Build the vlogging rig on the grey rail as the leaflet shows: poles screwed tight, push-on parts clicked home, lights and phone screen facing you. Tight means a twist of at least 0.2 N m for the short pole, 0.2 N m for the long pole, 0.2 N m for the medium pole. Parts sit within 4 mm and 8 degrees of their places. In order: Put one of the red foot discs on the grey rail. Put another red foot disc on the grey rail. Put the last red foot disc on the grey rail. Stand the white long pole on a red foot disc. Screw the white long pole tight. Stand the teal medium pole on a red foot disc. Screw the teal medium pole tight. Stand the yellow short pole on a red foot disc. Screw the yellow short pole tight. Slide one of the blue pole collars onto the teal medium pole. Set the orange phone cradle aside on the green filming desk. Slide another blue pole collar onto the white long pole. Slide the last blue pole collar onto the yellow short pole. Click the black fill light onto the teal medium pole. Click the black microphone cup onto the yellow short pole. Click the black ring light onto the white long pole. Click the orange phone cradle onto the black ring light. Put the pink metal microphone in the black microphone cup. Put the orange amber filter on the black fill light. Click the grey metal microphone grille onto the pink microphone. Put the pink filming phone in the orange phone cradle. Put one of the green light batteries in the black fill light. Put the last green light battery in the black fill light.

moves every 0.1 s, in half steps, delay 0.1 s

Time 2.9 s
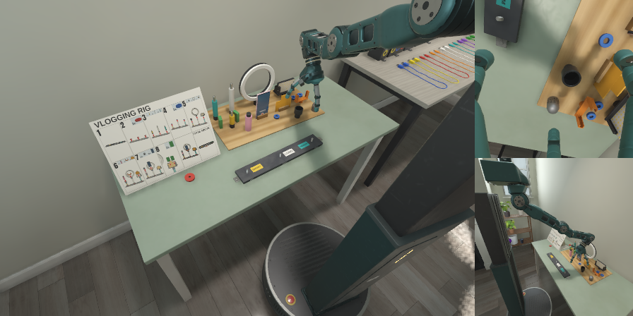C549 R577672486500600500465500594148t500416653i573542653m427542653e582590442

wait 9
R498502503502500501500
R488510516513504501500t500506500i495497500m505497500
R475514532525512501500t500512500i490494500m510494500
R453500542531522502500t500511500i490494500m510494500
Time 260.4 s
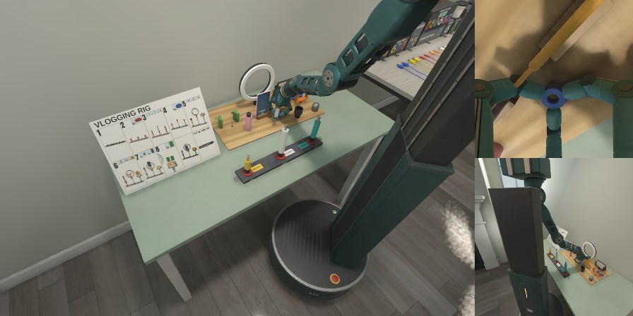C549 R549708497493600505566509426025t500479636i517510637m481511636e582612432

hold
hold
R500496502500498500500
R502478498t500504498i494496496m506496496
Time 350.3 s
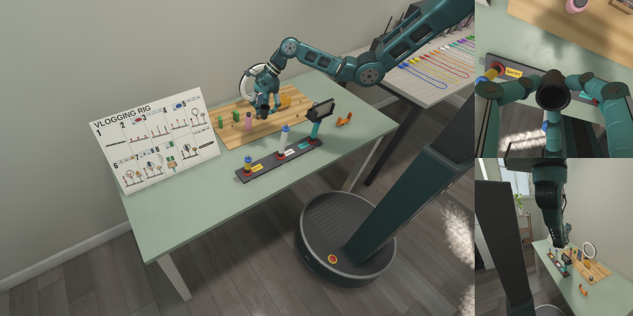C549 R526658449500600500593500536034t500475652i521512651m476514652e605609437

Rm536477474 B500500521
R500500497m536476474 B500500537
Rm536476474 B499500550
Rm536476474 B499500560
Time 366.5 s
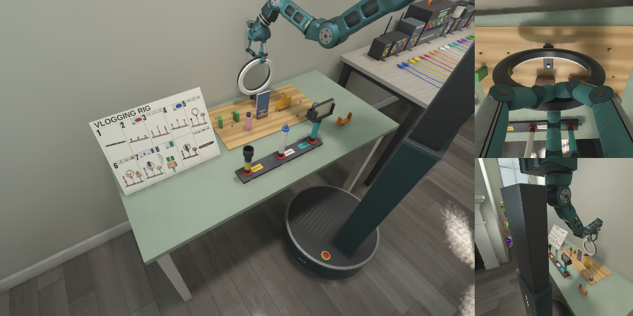C549 R522646527500600500600500497011t500495645i506504648m475514652e583597477

R501432480502506499500
R502418474502508499500
R502408472499510498500
R505404472499512498500
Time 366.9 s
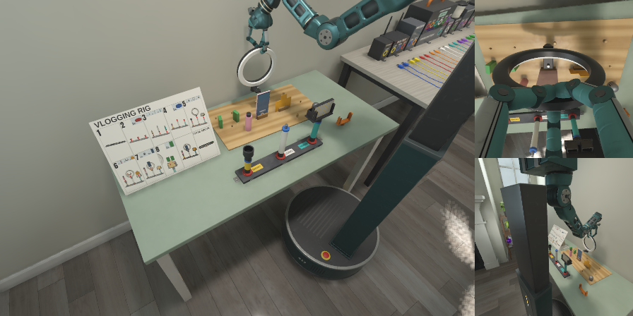C549 R523628522500600501600500491011t500495645i506504648m475514652e582597476

R509406467499514498500
R514412464497514499500
R517416461498514501500
R517430464498514501500
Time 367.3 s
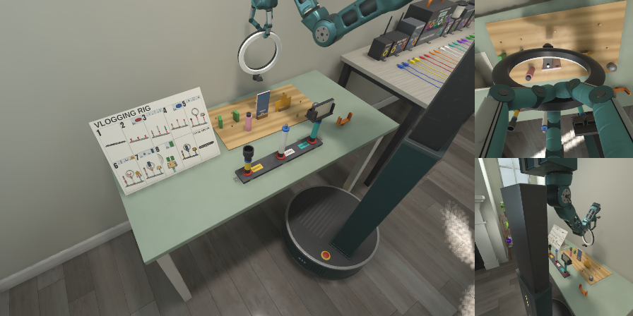C549 R525610515500600500598500482011t500495645i506504648m475514652e579595476

R514448471498512501500
R509468482
R504486492499502498500
hold
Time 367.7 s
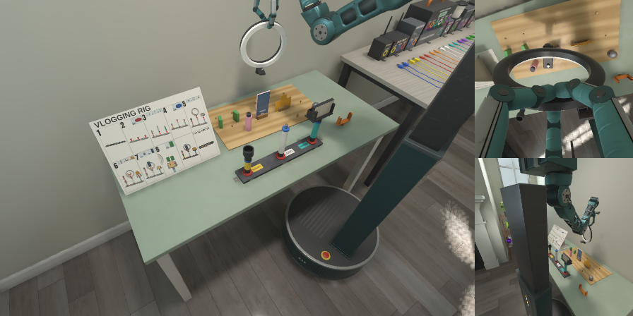C549 R528601510499600500597501475011t500495645i506504648m475514652e577593476

hold
B499500499
R500498500 B490500492
B476500479
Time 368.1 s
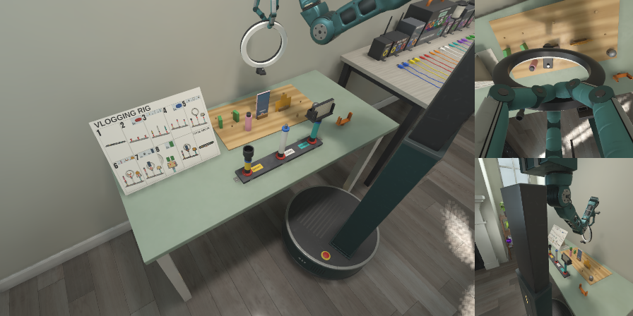C549 R528601510500600500597500475011t500495645i506504648m475514652e576593476

B461501465
R514492492 B453502458
B454502459
B463501468
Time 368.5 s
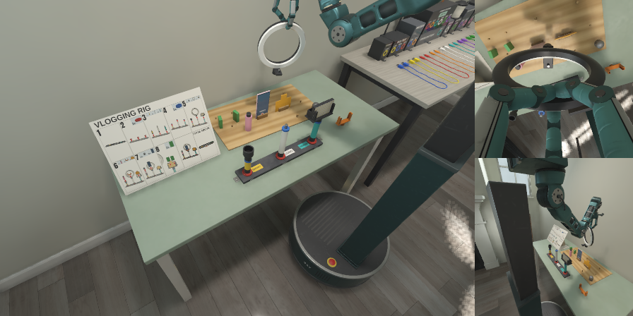C549 R550601508500600500594500465011t500495645i506504648m475514652e592593470

B477501482
R483508508 B490500497
R483508511 B490500514
B478500531
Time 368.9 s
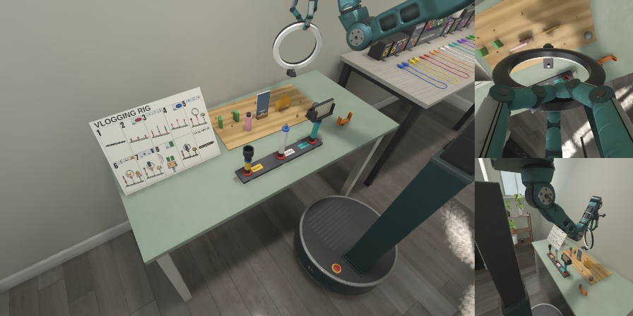C549 R560600504500600500592500461011t500495645i506504648m475514652e603593465

R503494494 B464499546
R514486477 B453498558
B446497565
B442497568
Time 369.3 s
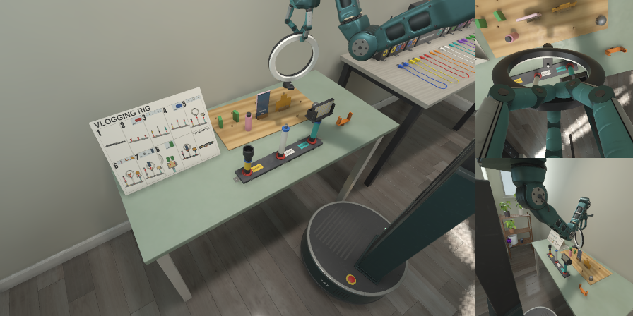C549 R555601478500600499597499475011t500495645i506504648m475514652e604593447

R502496499 B443497568
B447497565
B454497557
B463498544
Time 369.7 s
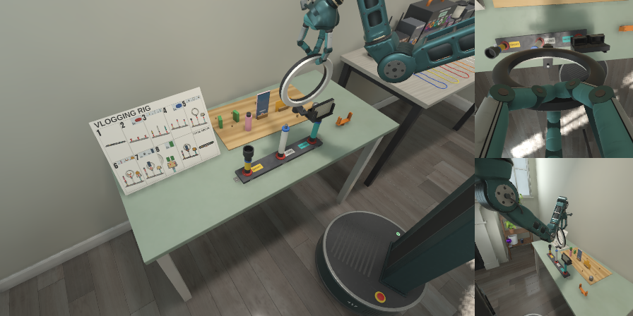C549 R559600437500600500600500495011t500495645i506504648m475514652e612593418

R501498502 B475499528
B489499512
R496502508
hold
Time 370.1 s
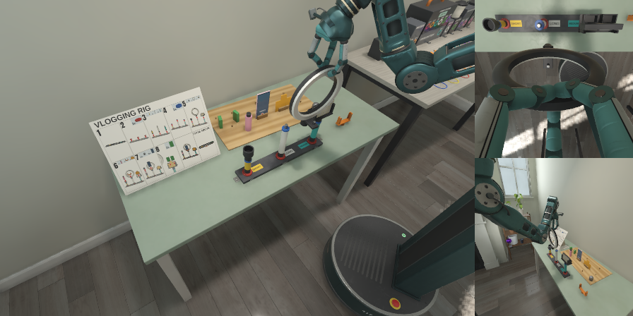C549 R564599423499600500600501502011t500495645i506504648m475514652e618593405

hold
hold
hold
hold
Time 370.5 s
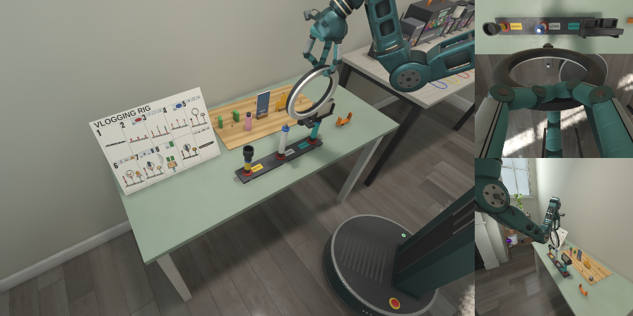C549 R562601425500600500600500502011t500495645i506504648m475514652e618593405

hold
hold
hold
R480498511499500496500
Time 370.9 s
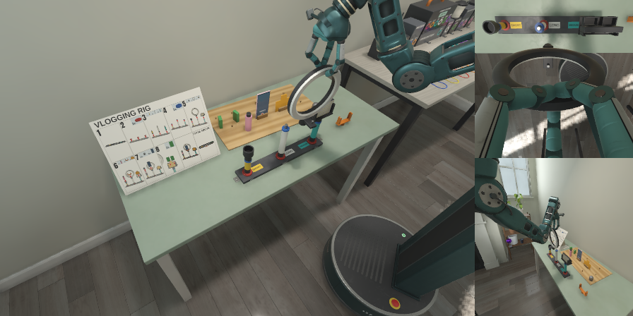C549 R562600425500600500600500502011t500495645i506504648m475514652e618593405

R462492517498498494500
R443490524497496491500
R431494532498496488500
R433504532499498490500
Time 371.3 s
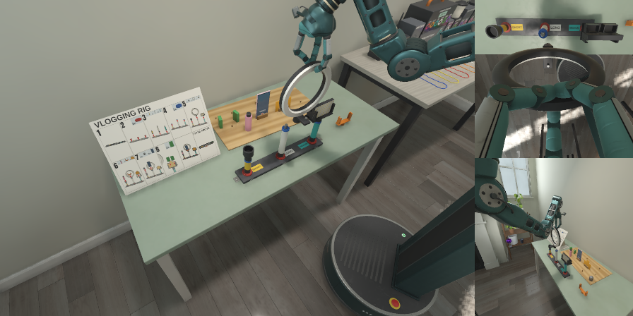C549 R551599430508600498600492504011t500495645i506504648m475514652e610582409

R449512524498498494500
R473520514
R493524504
R504516499
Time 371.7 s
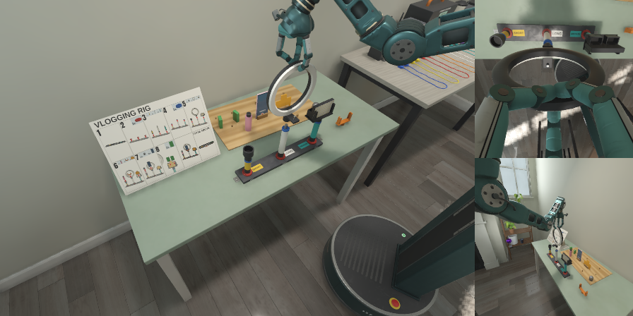C549 R544603434511599497599489505011t500495645i506504648m475514652e607575410

hold
hold
hold
R499508498501500497500
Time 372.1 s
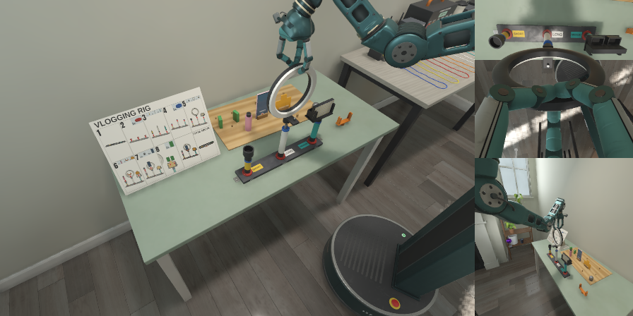C549 R544605433510599497599490505011t500495645i506504648m475514652e607577410

R501514497
R501514497
R502512499
R502514499
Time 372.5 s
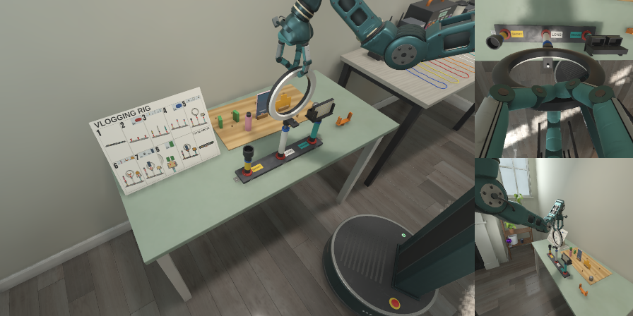C549 R544607433511599498599489505011t500495645i506504648m475514652e608578409

R500516500
R500518500
R500518500
R500512500
